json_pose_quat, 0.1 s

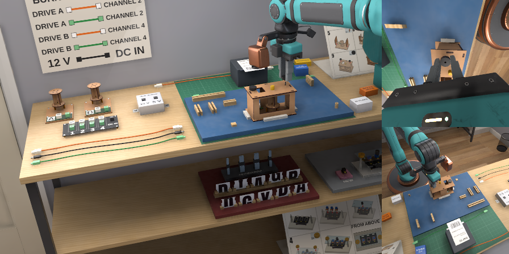R 541 353 138, 0 0 -100, -82 -57 0, 24. Camera -995 382 808, 86 17 -48, 15 -99 -8
{"arm": {"position": [0.541, 0.353, 0.138], "rotation": [0.001, -0.887, 0.462, -0.001], "gripper": 0.024}}

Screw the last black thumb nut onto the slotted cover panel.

{"arm": {"position": [0.540, 0.353, 0.135], "gripper": 0.000}}
